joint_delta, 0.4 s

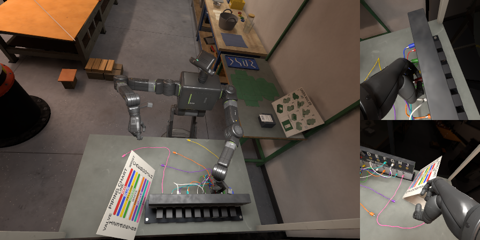R joints 112 95 -85 122 93 -72 46, 372 -372 1163, 7 36 -93, 98 -17 1, 15, tips 17 26 106, 17 68 108, 7 43 74, -10 40 66, -22 39 60. L joints 85 0 -73 35 53 -92 142, 674 83 998, 38 -35 -85, 16 -88 44, 1, tips 14 -35 106, 18 -57 109, 7 -45 62, -10 -43 56, -22 -42 51. Torso joints 337. Base. Camera 865 -300 2057, -56 14 -81, 3 99 15

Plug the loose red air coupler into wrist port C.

R499499499499499501500501t500500500i500501500m500500499r500500499l500500500 L519478462439538530476499t506484491i504518488m500500500r500501500l501500501 B500500500
